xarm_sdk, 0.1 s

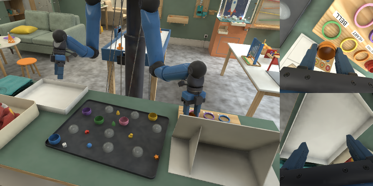R 478 -145 134, 31 5 -95, 39 90 18, 94. L 331 628 105, 11 13 -99, -76 65 0, 45. Base. Camera 994 745 625, -71 -44 -55, -55 84 4
right.set_servo_cartesian([478.0, -145.1, 134.2, 169.3, 14.8, 153.6])
right.set_gripper_position(850)
left.set_servo_cartesian([331.1, 628.2, 105.4, -179.8, 9.8, -130.2])
left.set_gripper_position(406)
base.move(0.0, 0.0, 0.0)

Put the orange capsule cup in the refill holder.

left.set_servo_cartesian([305.4, 671.4, 105.0, -180.1, 10.0, -130.3])
left.set_gripper_position(315)
base.move(0.1, 0.0, 0.0)
